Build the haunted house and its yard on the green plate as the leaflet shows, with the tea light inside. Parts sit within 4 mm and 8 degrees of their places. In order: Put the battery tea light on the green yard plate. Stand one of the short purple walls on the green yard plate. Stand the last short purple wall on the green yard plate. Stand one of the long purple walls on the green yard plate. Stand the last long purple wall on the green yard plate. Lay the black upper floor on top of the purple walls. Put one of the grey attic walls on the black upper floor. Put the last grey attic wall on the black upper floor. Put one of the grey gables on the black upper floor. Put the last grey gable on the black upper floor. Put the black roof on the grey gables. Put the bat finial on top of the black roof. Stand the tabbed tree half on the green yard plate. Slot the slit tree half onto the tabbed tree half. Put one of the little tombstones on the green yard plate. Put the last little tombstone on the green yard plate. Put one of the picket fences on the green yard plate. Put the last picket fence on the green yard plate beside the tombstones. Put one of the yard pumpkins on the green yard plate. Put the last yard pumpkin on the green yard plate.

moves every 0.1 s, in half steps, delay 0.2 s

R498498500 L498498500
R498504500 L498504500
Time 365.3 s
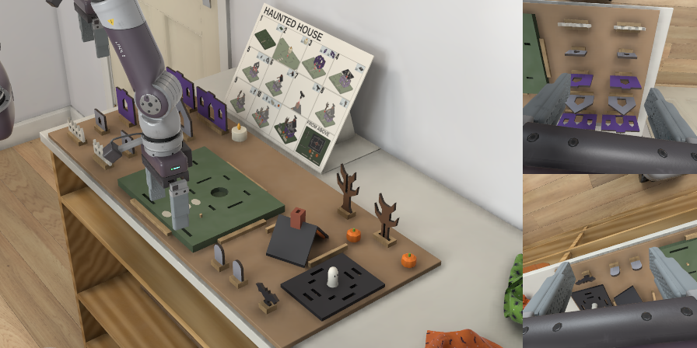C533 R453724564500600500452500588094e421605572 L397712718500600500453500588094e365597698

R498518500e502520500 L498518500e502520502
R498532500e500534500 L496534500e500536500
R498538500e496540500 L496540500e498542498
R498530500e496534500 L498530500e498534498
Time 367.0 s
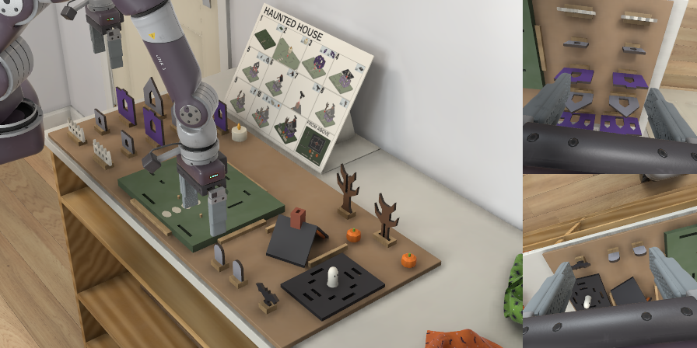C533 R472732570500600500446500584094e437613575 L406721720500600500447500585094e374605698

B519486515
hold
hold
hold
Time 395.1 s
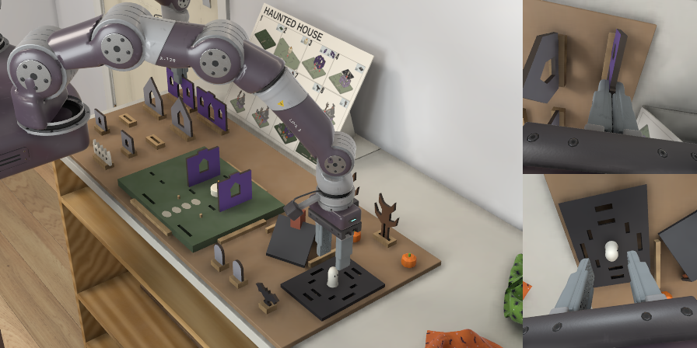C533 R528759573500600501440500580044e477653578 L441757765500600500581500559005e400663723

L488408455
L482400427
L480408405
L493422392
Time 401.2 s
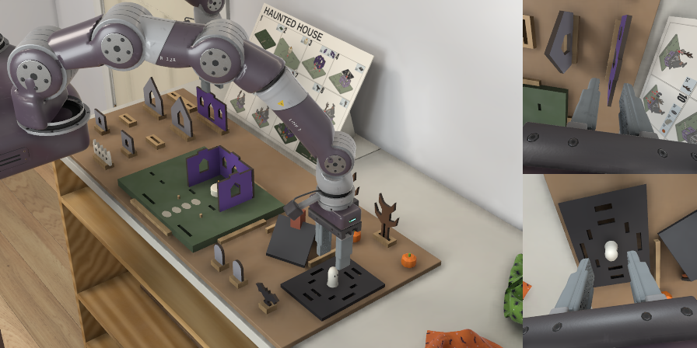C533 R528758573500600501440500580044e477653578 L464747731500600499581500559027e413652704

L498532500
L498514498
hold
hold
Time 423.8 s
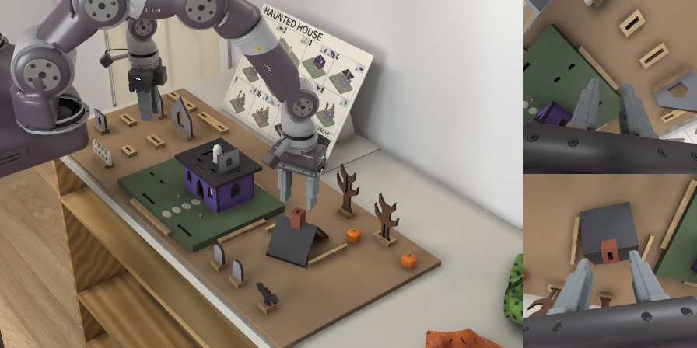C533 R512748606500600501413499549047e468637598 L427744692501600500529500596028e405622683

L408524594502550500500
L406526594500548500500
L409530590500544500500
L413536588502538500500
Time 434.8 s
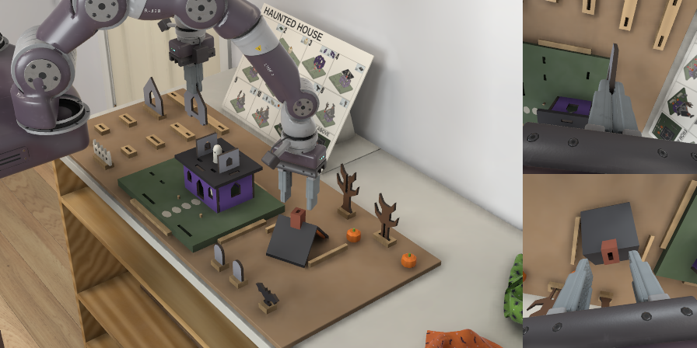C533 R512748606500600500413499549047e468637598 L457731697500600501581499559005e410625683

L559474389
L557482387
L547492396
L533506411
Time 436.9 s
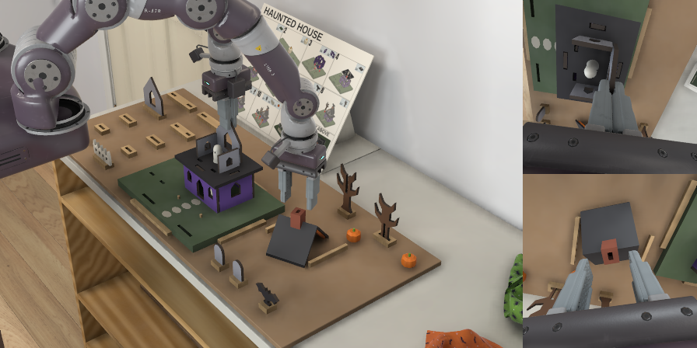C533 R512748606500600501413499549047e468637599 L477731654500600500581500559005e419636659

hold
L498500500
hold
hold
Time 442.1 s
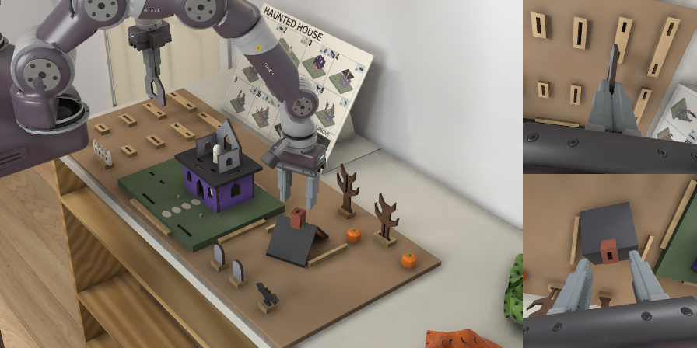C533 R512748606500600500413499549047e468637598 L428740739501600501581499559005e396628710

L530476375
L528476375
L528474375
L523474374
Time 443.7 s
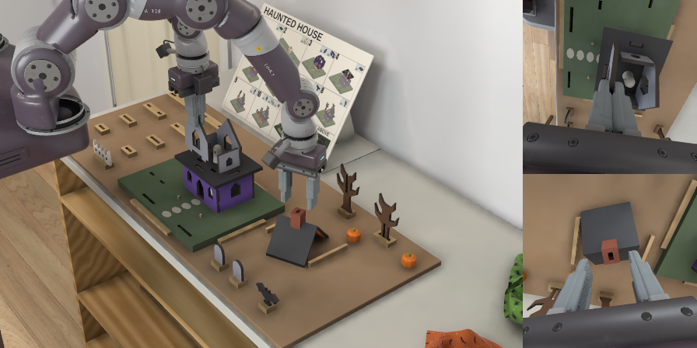C533 R512748606500600501413499549047e468637599 L462725646500600500581500559005e410622655

hold
hold
hold
L500500502
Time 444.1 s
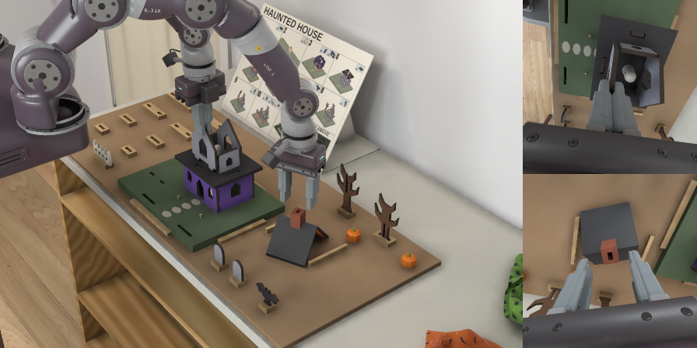C533 R512748606500600501413499549047e468637599 L464728644501600500581499559005e412626654

L502504506
hold
L498504502
L496506500
L496510500
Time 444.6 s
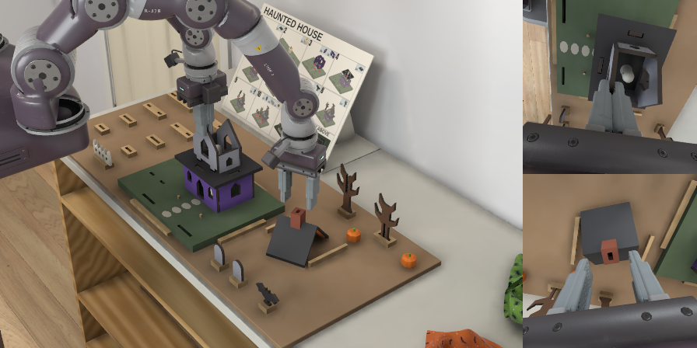C533 R512748606500600501413499549047e468637599 L465729645500600500581500559005e413627654

L498510500
L498512500
hold
L496502500
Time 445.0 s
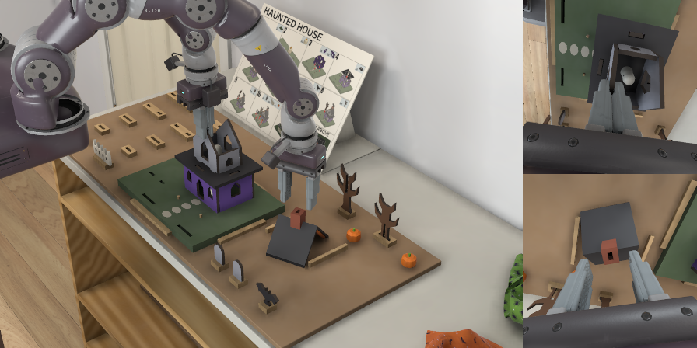C533 R512748606500600501413499549047e468637599 L465731645500600500581500559005e413628654

hold
hold
hold
hold
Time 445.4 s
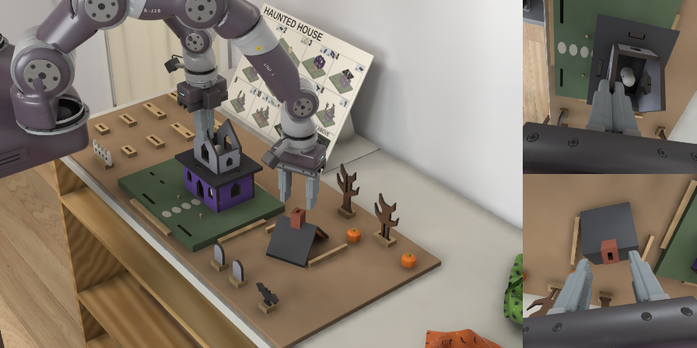C533 R512748606500600501413499549047e468637599 L465732645501600500581499559005e414629654

hold
hold
hold
hold
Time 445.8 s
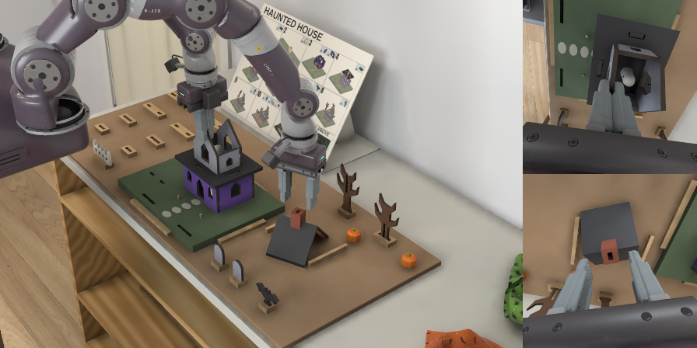C533 R512748606500600501413499549047e468637599 L465732645501600500581499559005e414629654

hold
hold
R496506500 L496502500500500500523
R496516500500502500500 L498498500
R494532501 L498484500
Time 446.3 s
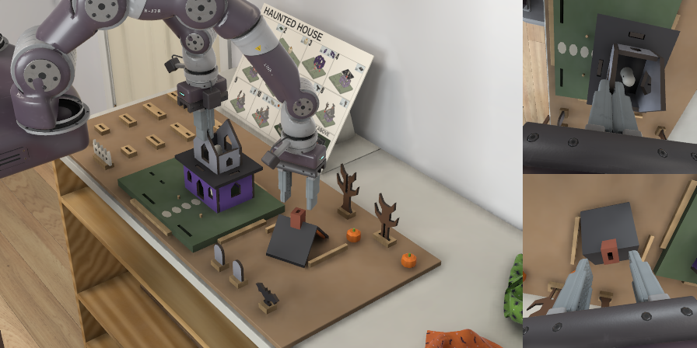C533 R512748606500600501413499549047e468637599 L465732645501600500581499559005e414629654

R496540500 L498466502
R496536500 L492454505
R496524500 L485450511
R496510500 L462466531
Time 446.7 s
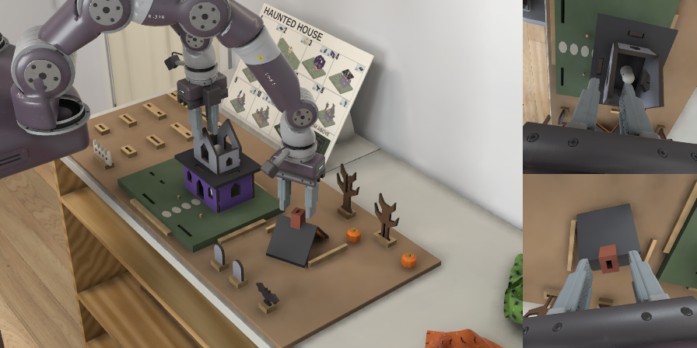C533 R512755606499600500413499550047e470642599 L465729645501600500581499559028e413627654

L436490552
L417514567
L408528576
L404536578
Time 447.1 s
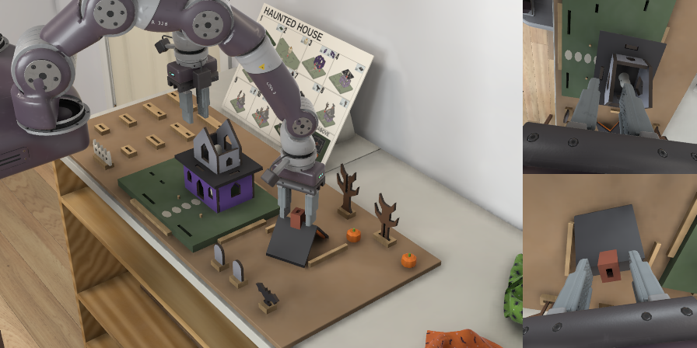C533 R512758606499600501413499550047e470645599 L458723651501600500581499559028e408618658

L402538578
L402538578
L404540578
L404540578
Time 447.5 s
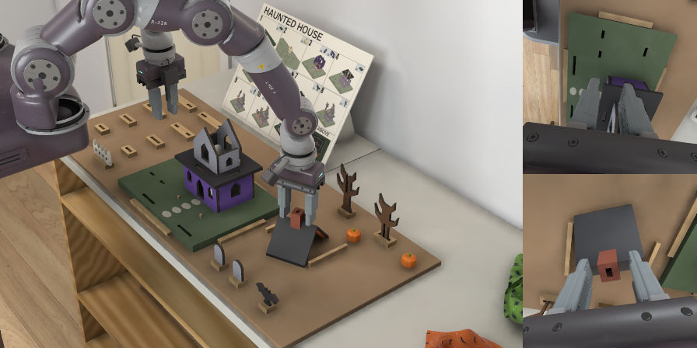C533 R512758606499600501413499550047e471645599 L439730667501600500581499559028e402614666

L404540578
L404538578
L404540578
L404540576
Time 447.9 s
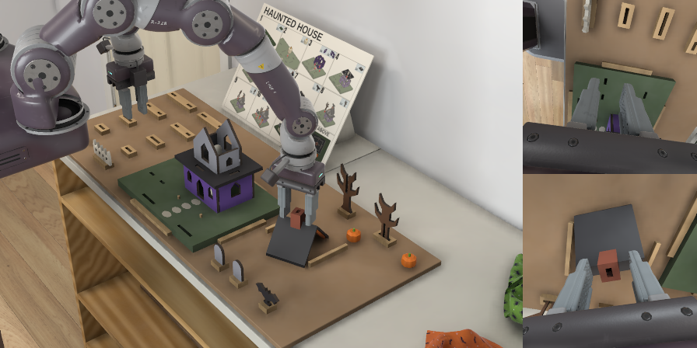C533 R512758606499600501413499550047e471645599 L420738683501600500581499559028e399616678

L404540576
L406538578
L408538580
L412536576
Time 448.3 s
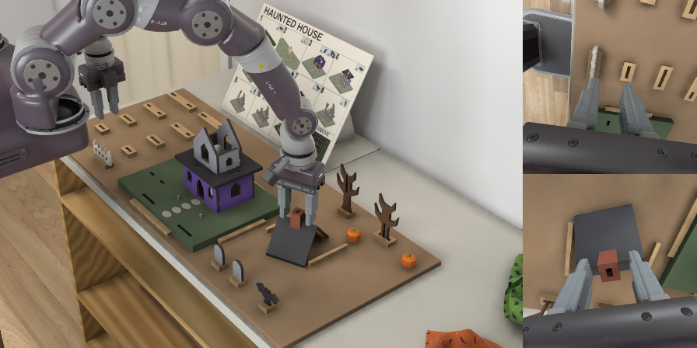C533 R512758606499600501413499550047e471645599 L401747699501600500581499559028e394621695

L421532569
L442522555
L463514537
L482506520
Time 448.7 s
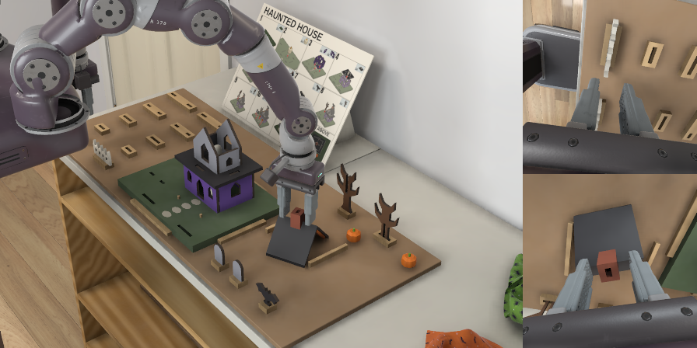C533 R511758606499600501413499550047e471645599 L383755714501600500581499559028e378629708

Le513500531
Le519496531
L498498500500500500500
hold
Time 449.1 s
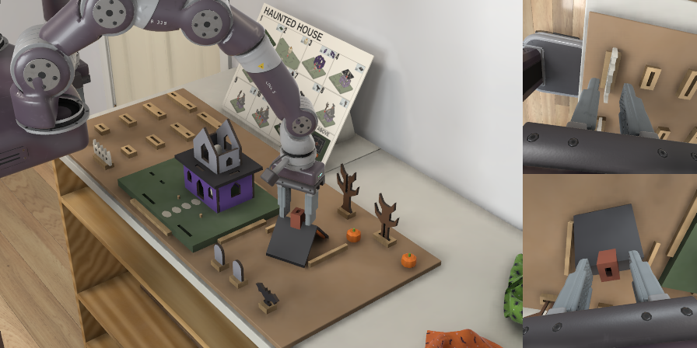C533 R512758606499600500413499550047e471645599 L378758719500600501581499559028e373632711

hold
R498498500500500500460
R498498498500500500460
R498498498500500500460
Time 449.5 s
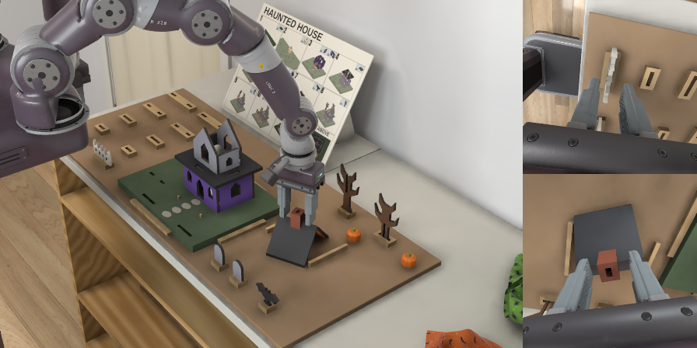C533 R512758606499600500413499550047e471645599 L378757719500600501581499559028e373632711

R498500498500500500490
R498496500500500500490
R498482500500500500490
R498462500
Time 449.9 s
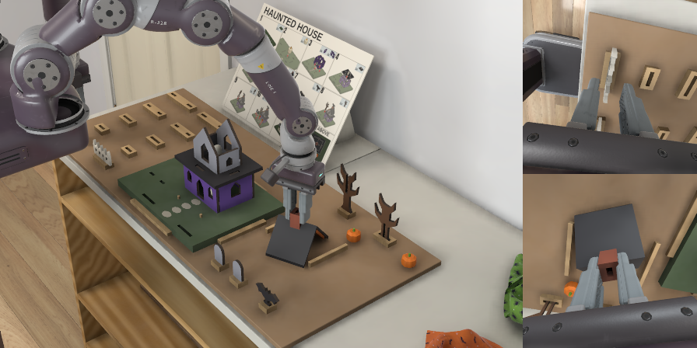C533 R512758606499600500413499550021e471645599 L378757719500600501581499559028e373631711

R487434513
R472410528
R458398548
R445400561500494500500 L498500500
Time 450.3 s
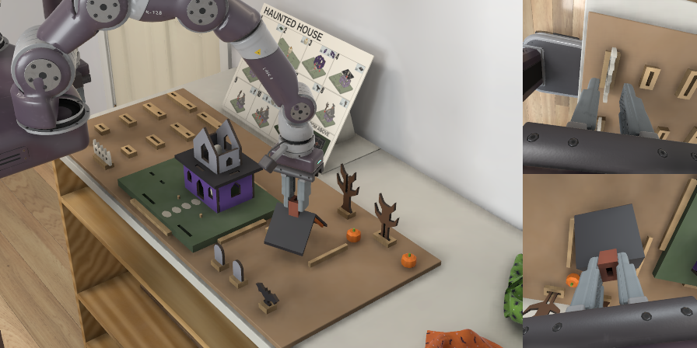C533 R510749608500600500413499550021e469639599 L378757719500600501581500559028e373632711

R437404567500476502500
R437402567500458502500
R439402565500440502500
R439404565500430502500
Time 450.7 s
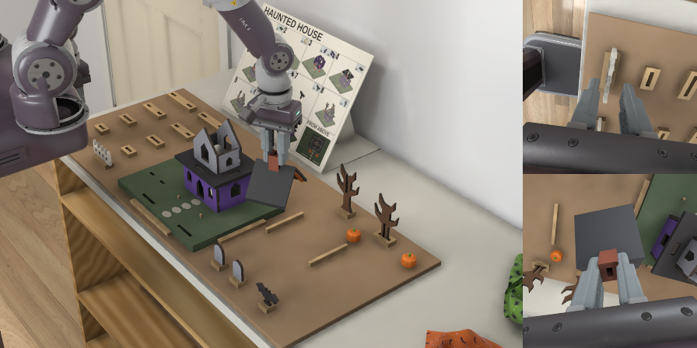C533 R499729620500600500408500540021e457621605 L378758719500600501581500559028e373632711

R434410570500422502500
R430422574500420502500
R424456577500424502500
R424492577502432502500
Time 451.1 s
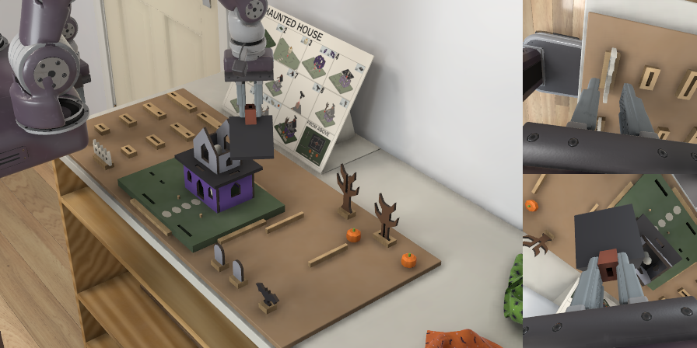C533 R486710634500600500400500491021e443606609 L378757719500600501581500559028e373632711

R431534566502442502500
R444560553502454502500
R466562529502470502500
R485546511502486500500
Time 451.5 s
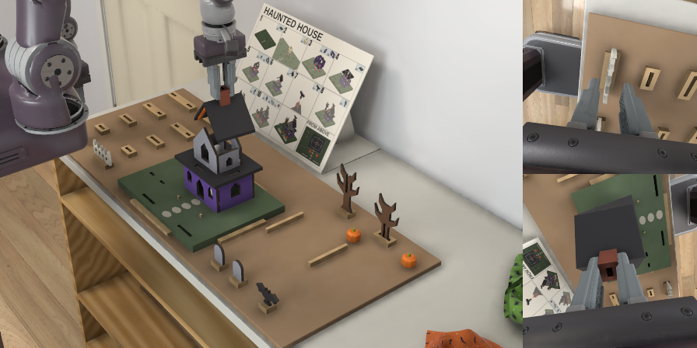C533 R472711648500600500414500448021e435603615 L378758719500600501581500559028e373632711

R496524498
R498508498
R498500498 L498498498
hold
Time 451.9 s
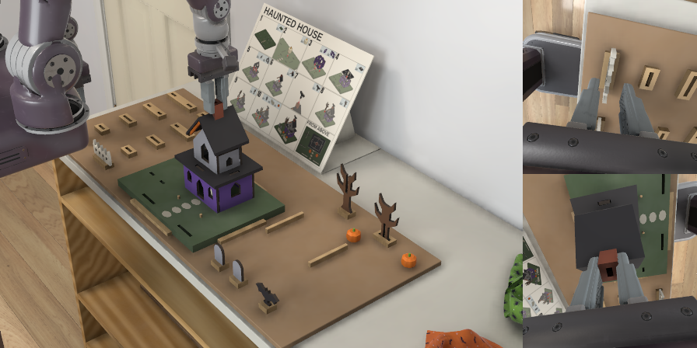C533 R469719651500600501420500441021e436608620 L378758719500600501581500559028e373632711

hold
hold
R500498498
R500498496
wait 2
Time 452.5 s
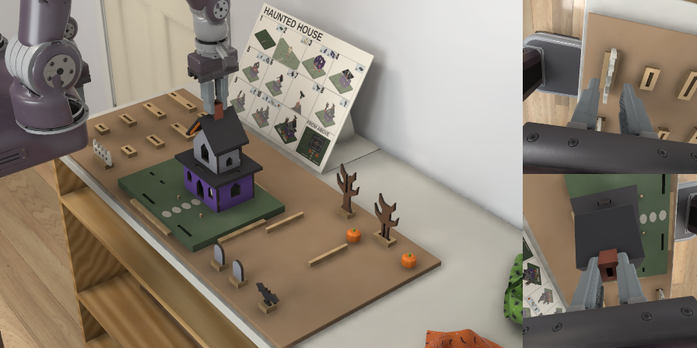C533 R469719651500600501420500440021e436608620 L378758719500600501581500559028e373632711

R500498498
hold
R498500498
R496502500498500500500
R496506500
R498512500
R500518498
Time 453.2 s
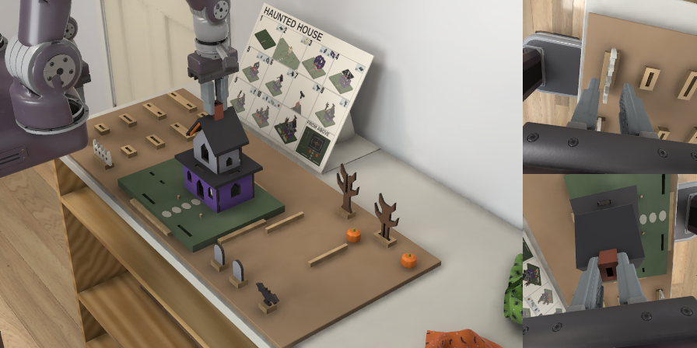C533 R469720651499600500420500440021e437609621 L378758719500600501581499559028e373632711

R500522496
R498518496
R498508498
hold
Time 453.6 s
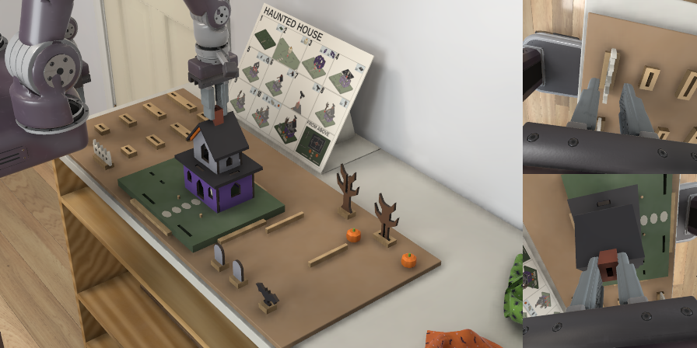C533 R469723651499600499420499441021e438611622 L378758719500600501581499559028e373632711

R498500498
hold
hold
R500500498500500500516
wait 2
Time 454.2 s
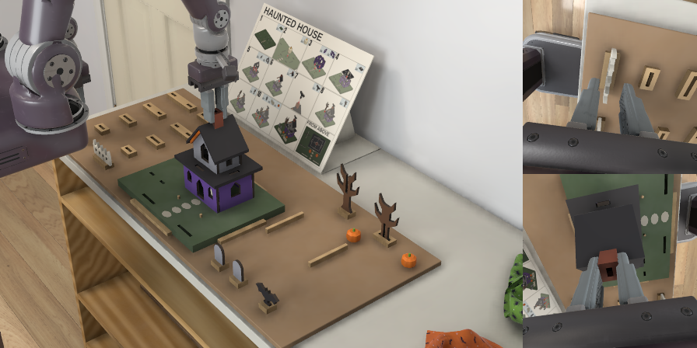C533 R469725651499600500420499441021e438612622 L378758719500600501581499559028e373632711

R498498498
R498496498
R498480498
R500464498
R502452496
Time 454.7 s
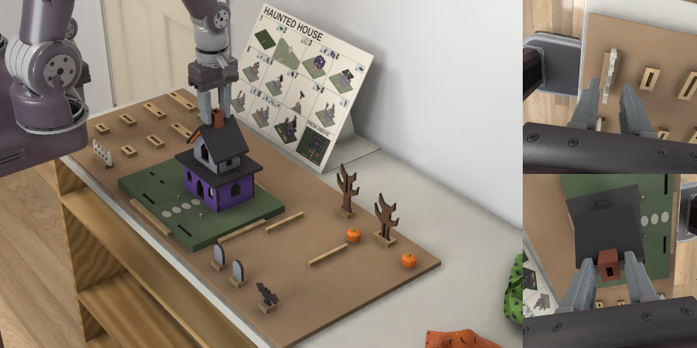C533 R469725651499600500420499441037e438612622 L378758719500600501581499559028e373632711

R503454486
R509478461
R518508432
R526534405
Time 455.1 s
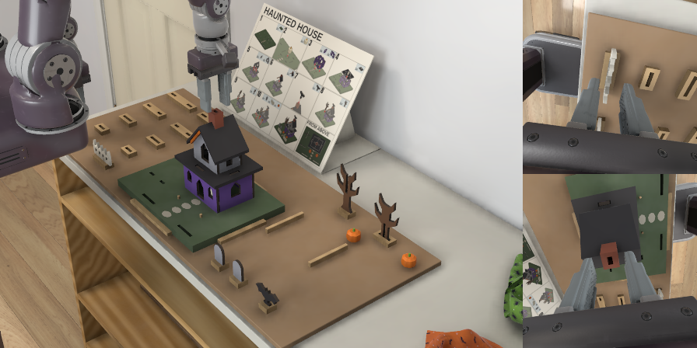C533 R469716650500600500420500440037e435607619 L378758719500600501581500559028e373632711

R531548387
R532556377
R532554377
R532554379
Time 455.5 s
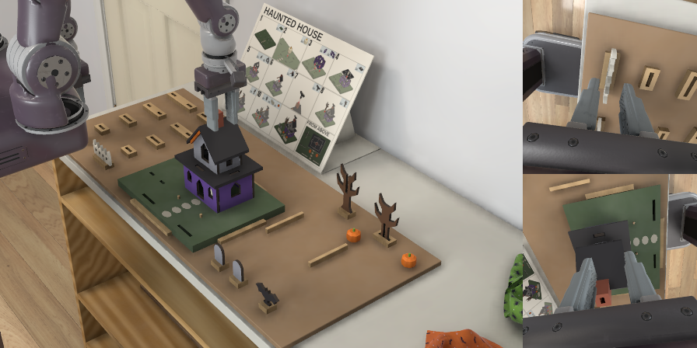C533 R475722633499600500420499441037e440608612 L378758719500600501581499559028e373632711

R532556379
R532556379
R532556377
R532556377
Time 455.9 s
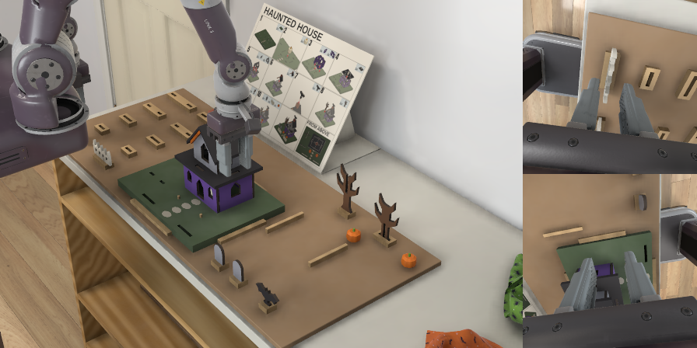C533 R482733608499600501420500441037e450614600 L378758719500600501581499559028e373632711

R534556377
R532556377
R532554381
R527554391
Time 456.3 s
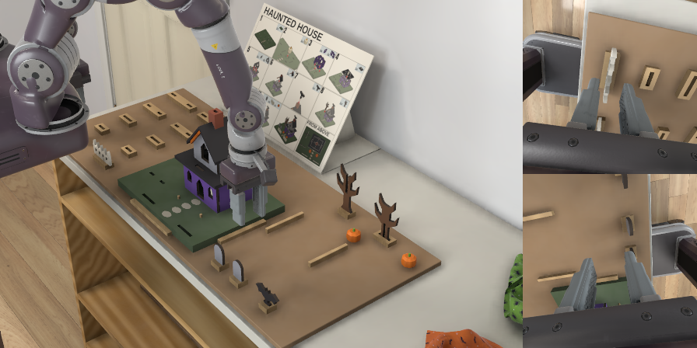C533 R489745583499600501420500441037e459625584 L378757719500600501581499559028e373632711

R523556410
R513564445
R506568477
R502560496
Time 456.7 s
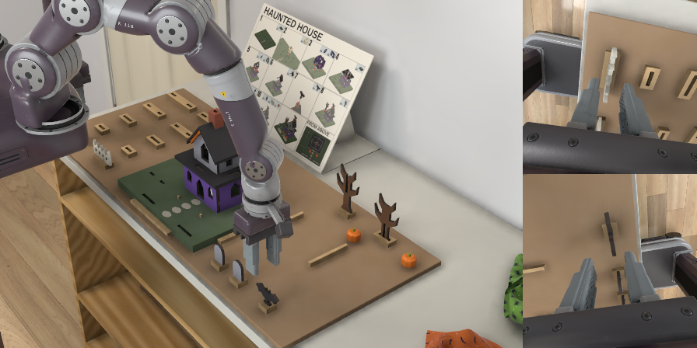C533 R495757562499600501420500441037e464638570 L378757719500600501581499559028e373632711

R500546502
R498526502
R496508500500500500500
hold
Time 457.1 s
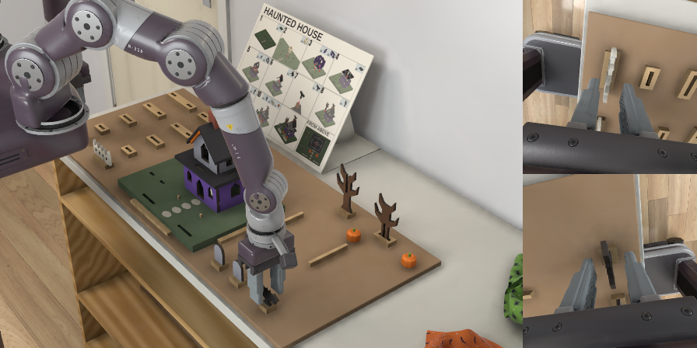C533 R496769559499600500420500441037e467649567 L378757719500600501581499559028e373632711

hold
hold
hold
hold
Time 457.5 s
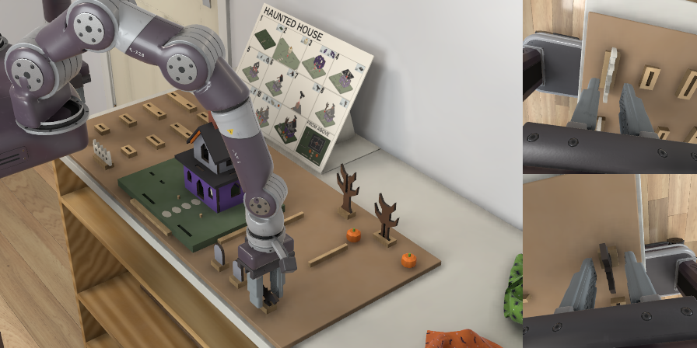C533 R496771559499600500420499441037e467650567 L378757719500600501581499559028e373632711

R498496502
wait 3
R498498500500500500463
hold
hold
